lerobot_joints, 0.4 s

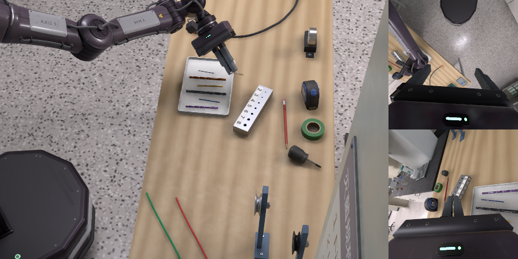R joints 53 13 -62 32 38 -90 -60, 654 -402 964, 4 -85 -53, -75 32 -57, 4. L joints 136 -6 -121 70 -75 55 160, 511 -35 1275, 0 0 -100, 0 100 0, 110. Torso joints 850. Camera -47 -1363 2295, 30 51 -80, 84 -54 -3
{"right_j1.pos": 52.7, "right_j2.pos": 13.4, "right_j3.pos": -62.1, "right_j4.pos": 32.4, "right_j5.pos": 37.5, "right_j6.pos": -89.7, "right_j7.pos": -59.6, "right_grip.pos": 3, "left_j1.pos": 136.0, "left_j2.pos": -5.8, "left_j3.pos": -121.5, "left_j4.pos": 69.9, "left_j5.pos": -74.5, "left_j6.pos": 54.6, "left_j7.pos": 160.0, "left_grip.pos": 100, "t1.pos": 849.8}

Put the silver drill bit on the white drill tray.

{"right_j1.pos": 54.5, "right_j2.pos": 8.0, "right_j3.pos": -52.7, "right_j4.pos": 27.0, "right_j5.pos": 39.7, "right_j6.pos": -90.5, "right_j7.pos": -49.9, "right_grip.pos": 0, "left_j1.pos": 136.0, "left_j2.pos": -5.8, "left_j3.pos": -121.5, "left_j4.pos": 69.9, "left_j5.pos": -74.6, "left_j6.pos": 54.7, "left_j7.pos": 160.0, "left_grip.pos": 100, "t1.pos": 849.5}
